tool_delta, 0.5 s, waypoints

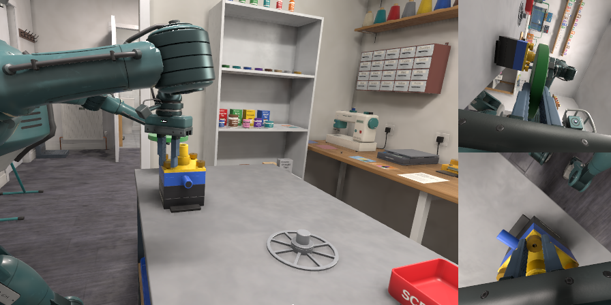R -146 195 703, 0 100 0, -95 0 30, 23. L -221 183 1037, 34 -1 -94, 1 -100 1, 16. Base. Camera 323, 1 22 97, 100 -6 0

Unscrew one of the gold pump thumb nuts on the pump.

R500500500500500500512 L500500500500500500498 B500500500
